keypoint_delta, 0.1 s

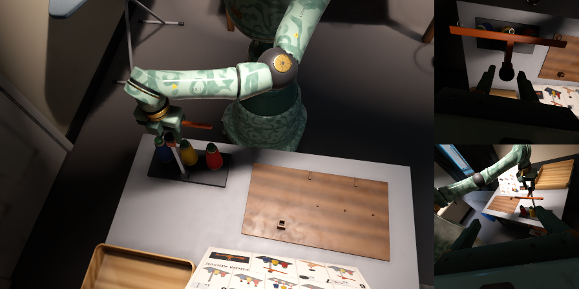R -266 504 826, 45 40 -80, -89 23 -39, 110. L -206 750 448, 1 100 -1, 95 -1 -30, 44. Base. Camera 1020, -9 87 48, 99 10 0

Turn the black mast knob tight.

R500500500 L500501500502500530497499470
